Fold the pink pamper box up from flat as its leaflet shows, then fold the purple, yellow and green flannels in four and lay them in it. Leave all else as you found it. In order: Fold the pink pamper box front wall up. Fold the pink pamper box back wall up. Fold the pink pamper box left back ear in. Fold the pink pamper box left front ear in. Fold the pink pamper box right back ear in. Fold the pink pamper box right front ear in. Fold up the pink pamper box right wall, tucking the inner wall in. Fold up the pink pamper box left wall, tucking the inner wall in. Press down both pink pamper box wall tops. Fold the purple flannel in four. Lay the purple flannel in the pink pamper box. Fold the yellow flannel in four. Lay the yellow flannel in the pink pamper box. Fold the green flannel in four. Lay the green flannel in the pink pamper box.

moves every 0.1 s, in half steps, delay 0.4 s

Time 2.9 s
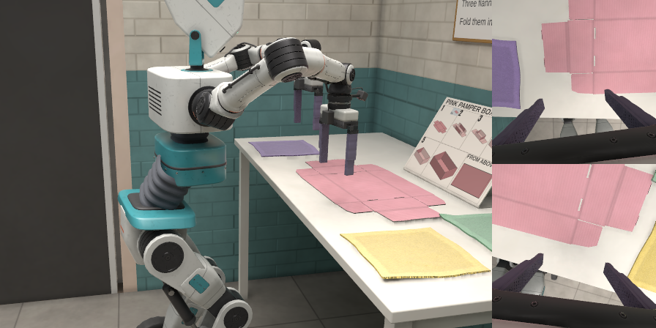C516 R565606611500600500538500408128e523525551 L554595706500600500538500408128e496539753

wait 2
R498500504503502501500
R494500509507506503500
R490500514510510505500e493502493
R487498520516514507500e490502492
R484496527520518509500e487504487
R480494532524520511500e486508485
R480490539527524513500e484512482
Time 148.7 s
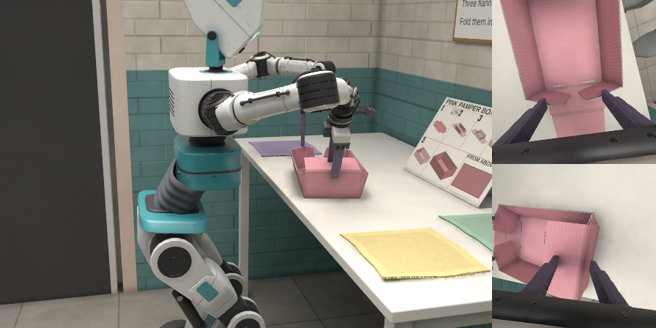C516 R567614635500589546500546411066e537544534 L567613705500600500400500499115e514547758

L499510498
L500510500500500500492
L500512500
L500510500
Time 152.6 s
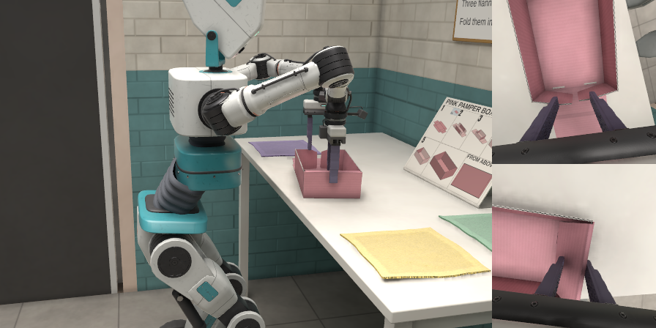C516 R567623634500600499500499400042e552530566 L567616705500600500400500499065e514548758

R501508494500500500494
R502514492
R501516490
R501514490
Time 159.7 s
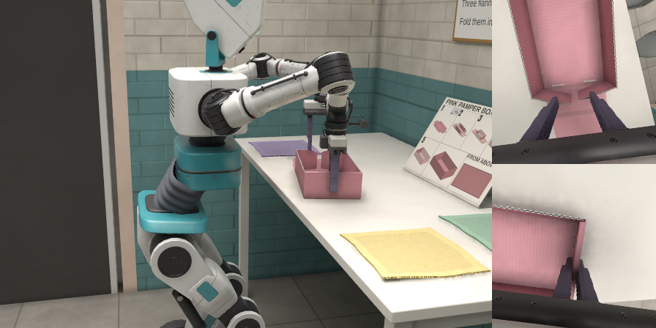C516 R567629629500600499500499400009e552533561 L567616705500600500400500499066e514548758

hold
hold
R500500500500500500493
R501500502
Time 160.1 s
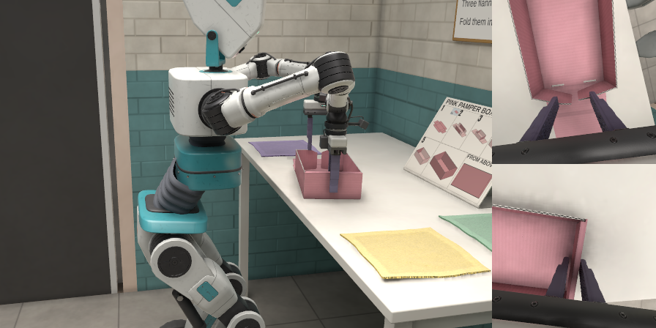C516 R567629629500600498500498400022e552533562 L567616705500600500400500499066e514547758

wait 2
R500502500500498500494
hold
R500502500500500500497
hold
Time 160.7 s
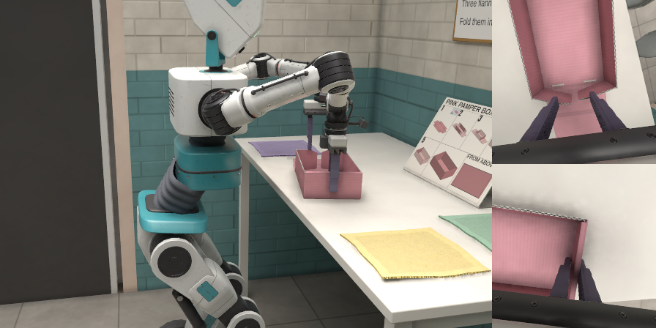C516 R567629629500600498500498400015e552533562 L567616705500600500400500499066e514547758

hold
hold
hold
hold
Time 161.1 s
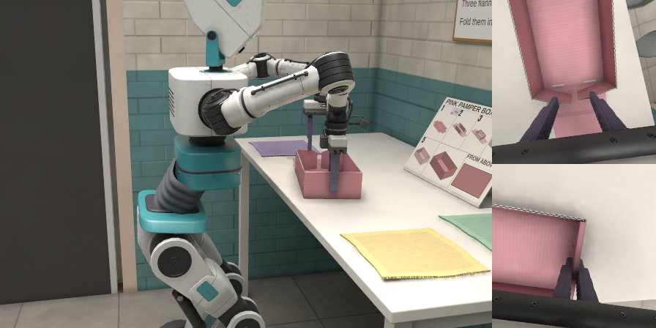C516 R567629629500600499500499400009e552533562 L567616705500600500400500499066e514547758

hold
hold
R500504500496500500500
R500506500493500500500
R500508500
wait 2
L500496500
L500488500
L501480502500498500500
L500476504500494500500
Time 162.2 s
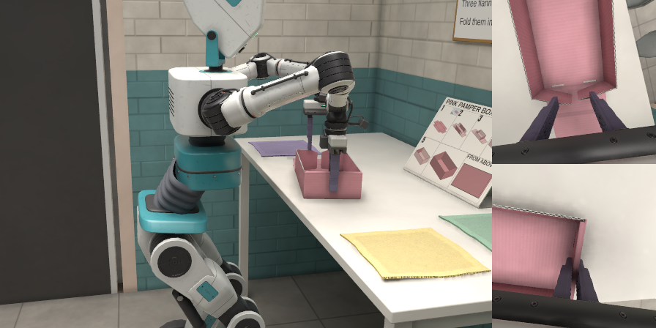C516 R567629629500600498500498400009e552533562 L567616705500600500400500499066e514547758

L500480512500482500500
L500486519500470500503
L502492525500466500500
L502498529498466501506
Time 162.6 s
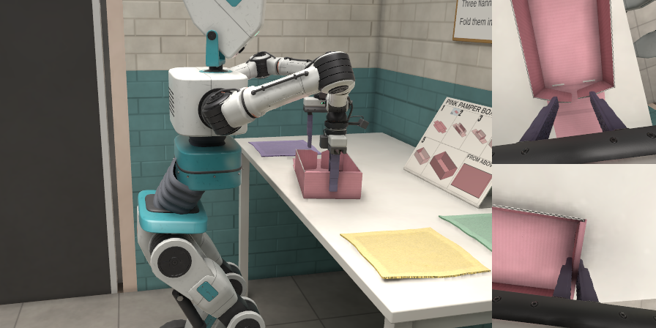C516 R567629629500600498500498400009e552533562 L567612705500600500400500497066e514546758

L501502532498466501500
L500504533500466500508e482492513
L501504532500468500500e482494513
Re503494517 L502504534500468500504
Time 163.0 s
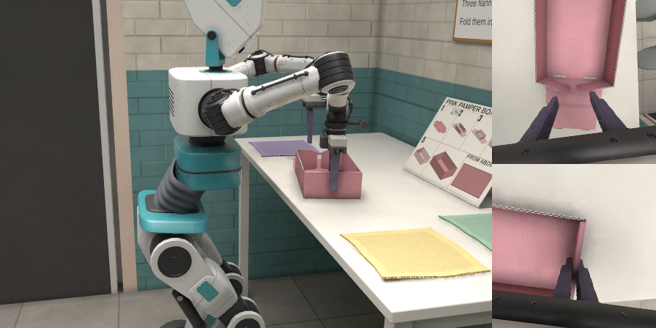C516 R567629629500600498500498400009e552533562 L567610709500600500403500476066e512545760

L501506535500466500500
L501506535500466500503
L502504534500468500500
L501506535500468500503
